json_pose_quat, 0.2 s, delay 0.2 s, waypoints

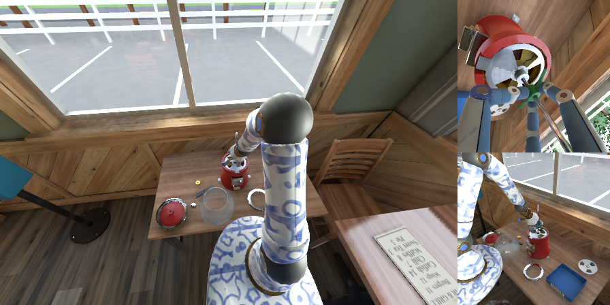R 556 38 238, 55 4 -83, 83 5 55, 13, tips 0 -17 133, 12 5 150, -13 5 150. Base. Head -7 49. Camera 18 142 882, 66 -8 -75, -12 -99 0
{"arm": {"position": [0.556, 0.038, 0.238], "rotation": [0.195, 0.655, 0.699, 0.212], "gripper": 0.013, "thumb": [0.000, -0.017, 0.133], "index": [0.012, 0.005, 0.150], "middle": [-0.013, 0.005, 0.150]}, "base": [0.000, 0.000, 0.000], "head": [-0.121, 0.849]}

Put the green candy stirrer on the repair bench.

{"arm": {"position": [0.556, 0.038, 0.283], "gripper": 0.000, "thumb": [0.000, -0.014, 0.133], "index": [-0.002, 0.000, 0.143], "middle": [0.003, -0.002, 0.143]}, "base": [0.000, 0.000, -0.001]}
